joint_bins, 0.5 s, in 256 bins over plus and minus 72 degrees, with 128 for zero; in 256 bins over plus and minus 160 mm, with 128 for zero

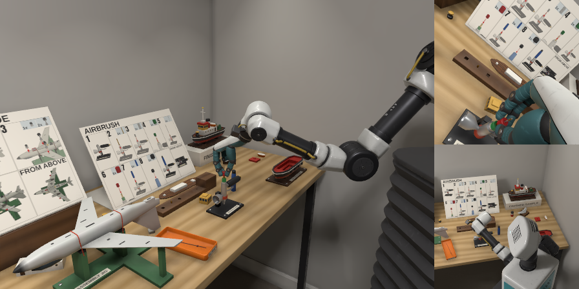R joints 29 4 87 -17 -84 32, 569 -311 140, 0 1 -100, 81 -59 0, 2, tips 16 38 124, 24 56 126, 6 54 125, -10 41 56, -22 41 51. Torso joints 399. Base. Camera 641 625 538, -5 -95 -31, -100 5 0

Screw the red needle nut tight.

157 120 72 97 96 226 0 128 128 128 128 128 128 128 128 128 128 129 127 128 128 128 128 128 128 128
